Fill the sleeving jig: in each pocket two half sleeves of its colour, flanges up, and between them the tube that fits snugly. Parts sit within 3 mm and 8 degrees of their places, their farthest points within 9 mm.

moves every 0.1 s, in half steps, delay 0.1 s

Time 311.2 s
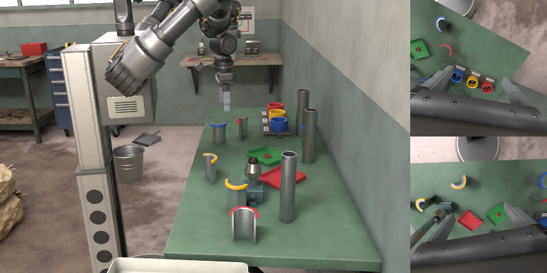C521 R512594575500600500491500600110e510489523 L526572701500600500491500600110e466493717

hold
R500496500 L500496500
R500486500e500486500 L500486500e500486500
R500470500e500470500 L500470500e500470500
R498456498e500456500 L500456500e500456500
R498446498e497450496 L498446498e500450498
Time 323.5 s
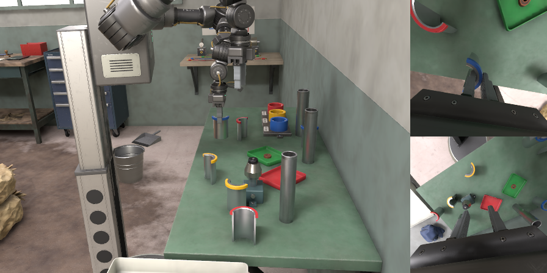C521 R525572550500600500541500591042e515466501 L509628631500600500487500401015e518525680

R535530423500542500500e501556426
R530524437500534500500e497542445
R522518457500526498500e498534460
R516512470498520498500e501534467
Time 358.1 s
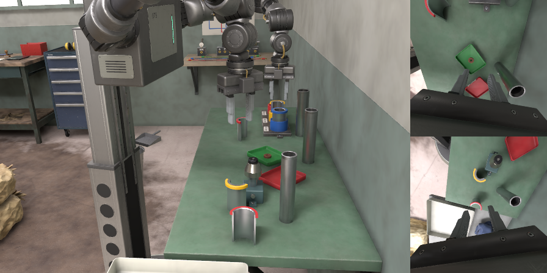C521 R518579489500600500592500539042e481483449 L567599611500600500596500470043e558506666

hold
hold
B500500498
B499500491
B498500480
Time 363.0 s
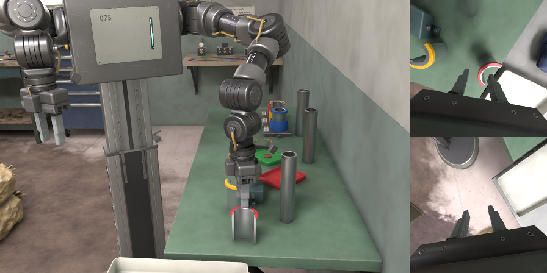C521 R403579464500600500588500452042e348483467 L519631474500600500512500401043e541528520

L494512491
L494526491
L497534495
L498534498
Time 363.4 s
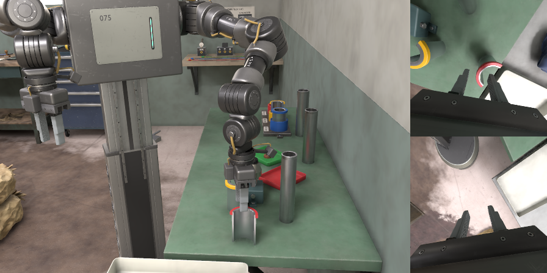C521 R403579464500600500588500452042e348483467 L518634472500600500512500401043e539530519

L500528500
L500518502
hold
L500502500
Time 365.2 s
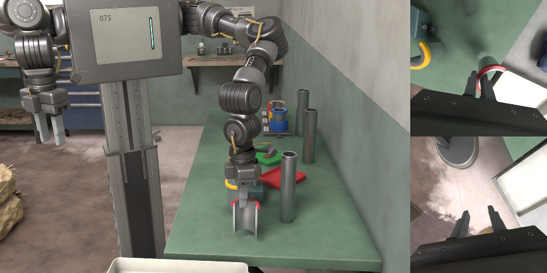C521 R403579463500600500588500452042e348483467 L519631473500600500511500401011e540530519

L563404536500504500500e566420542
L563414538500504500500
L554430534500504500500
L542448526
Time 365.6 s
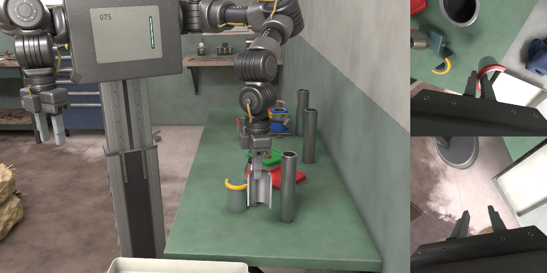C521 R403579464500600500588500452042e348482467 L530613479500600500509500400011e552516527

L528466517
L514480507
hold
hold
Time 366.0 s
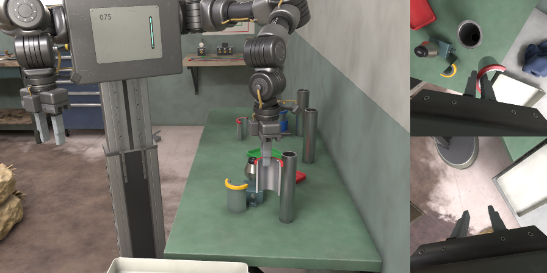C521 R403579464500600500588500452042e348482467 L535607482500600500508500400011e557511532

L500498502
hold
hold
hold
B496500499
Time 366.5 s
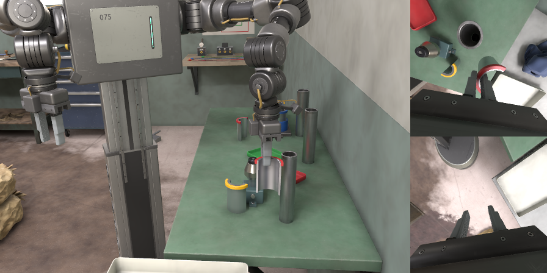C521 R403579464500600500588500452042e348482467 L535607482500600500508500400011e557510532

B488500496
B479500493
B471500491
B463500489
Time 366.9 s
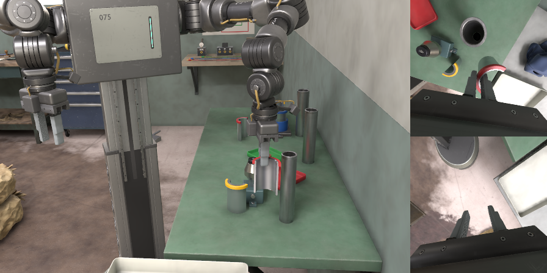C521 R400580467500600501587501451042e345482472 L533608485500600500507501400011e555510535

B455501486
B449501483
B443501482
B439501482
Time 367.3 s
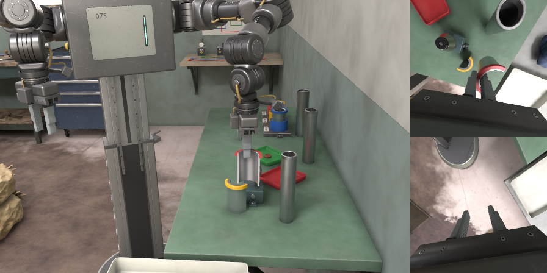C521 R389579486500600500585500448042e334482492 L522607498500600500503500400011e546510547

B434501480
L499496504 B431501479
L498496502 B429501478
B428502478
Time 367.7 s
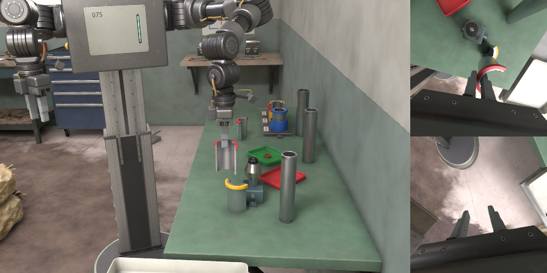C521 R374579514500600500582500443042e319482524 L507607519500600500497500400011e534510566

B428502478
B429502479
B431501480
B435501481
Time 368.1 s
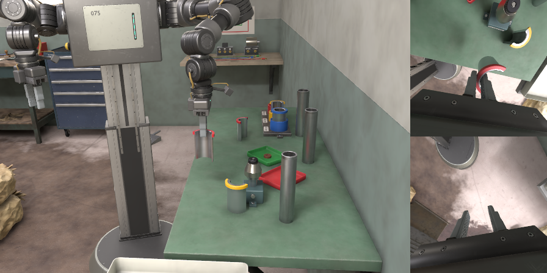C521 R358579547500600500578500438042e305482560 L491607542500600500490500400011e522510587

B439501482
L502500500 B444501482
B449501485
B456501487
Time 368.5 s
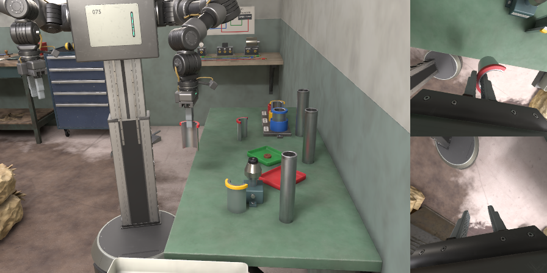C521 R347579576500600500575500433042e294482591 L480607564500600500485500401011e513510607

B464501489
B471501492
B480500495
B489500498
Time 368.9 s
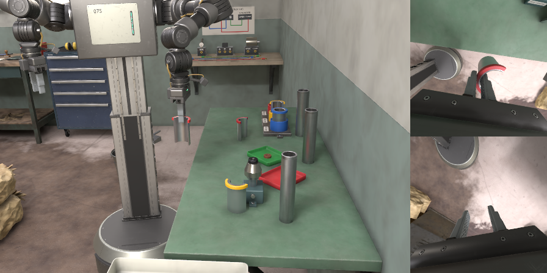C521 R341579594500600500572500431042e289482611 L473607577500600500481500402011e508510619

B496500500
B500500507
B501500518
B500500530
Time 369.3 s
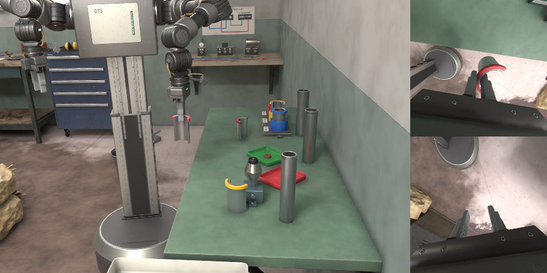C521 R341579596500600500572500431042e289482614 L474607580500600500482500402011e508510623

R505498503 L505496505 B500500541
B500500551
L505498505 B500500560
R504500499 B500500566
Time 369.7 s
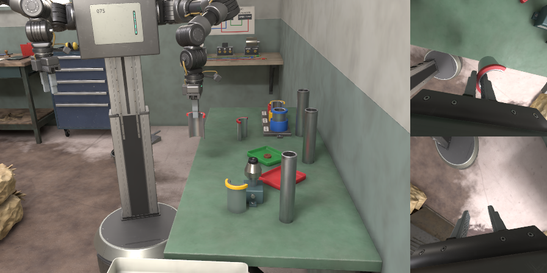C521 R355579591500600500580500440042e302482602 L489607590500600500493500400011e518510636

B500500572
L500498500 B500500575
B500500579
L501496504 B500500581
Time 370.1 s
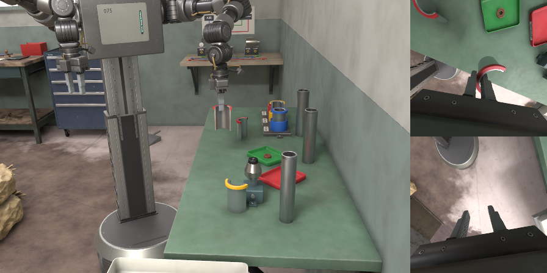C521 R382579585500600500591500458042e327483585 L513607612500600500514500401011e532510664

B500500580
R500498502 B500500577
B500500574
B500500567
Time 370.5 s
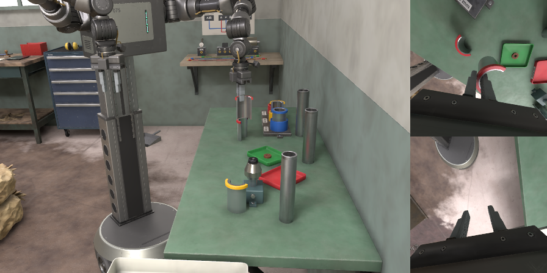C521 R414579586500600500598500481042e360482573 L534607644500600500537500407011e540510698

B500500560
B500500553
L498498498 B499500544
R496500499 L497498496 B500501534
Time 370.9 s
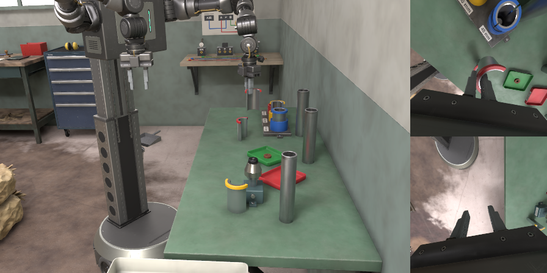C521 R437579592500600500600500499042e387482569 L545607671500600500554500416011e541510725

B500501521
B500501511
L497498495
R495500497
